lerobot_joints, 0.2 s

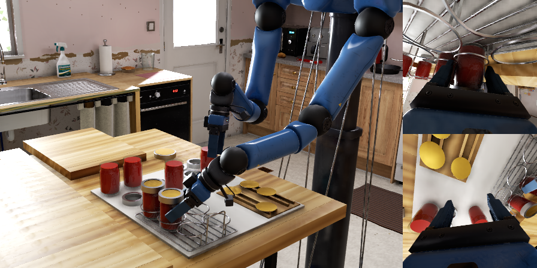R joints -21 13 113 0 -114 78, 492 -52 147, 20 8 -98, 81 55 21, 77. L joints -4 36 50 37 -53 -55, 750 63 67, 52 -51 -68, 70 71 0, 74. Torso joints 835. Base. Camera 1476 1027 669, -62 -72 -30, -76 65 1
{"right_j1.pos": -21.5, "right_j2.pos": 13.0, "right_j3.pos": 113.0, "right_j4.pos": 0.4, "right_j5.pos": -113.6, "right_j6.pos": 77.7, "right_grip.pos": 82, "left_j1.pos": -4.0, "left_j2.pos": 35.5, "left_j3.pos": 50.1, "left_j4.pos": 36.8, "left_j5.pos": -52.5, "left_j6.pos": -54.6, "left_grip.pos": 79, "t1.pos": 835.3, "forward.pos": 0.0, "left.pos": 0.0, "turn_left.pos": 0.0}

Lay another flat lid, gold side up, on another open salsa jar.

{"right_j1.pos": -22.0, "right_j2.pos": 12.8, "right_j3.pos": 113.0, "right_j4.pos": 0.3, "right_j5.pos": -113.5, "right_j6.pos": 78.1, "right_grip.pos": 82, "left_j1.pos": -3.8, "left_j2.pos": 35.0, "left_j3.pos": 51.4, "left_j4.pos": 36.4, "left_j5.pos": -53.3, "left_j6.pos": -54.1, "left_grip.pos": 86, "t1.pos": 835.3, "forward.pos": 0.2, "left.pos": 0.1, "turn_left.pos": 0.0}
